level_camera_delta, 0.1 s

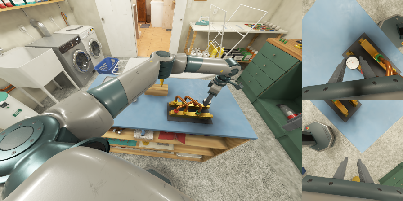R 574 384 195, 0 100 0, 85 0 52, 36. L 378 527 437, 0 100 0, -67 0 -74, 48. Base. Head 28 49. Camera 618, 0 76 65, 100 0 0

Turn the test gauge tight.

R500500500 L499500503500571501490 B500500500
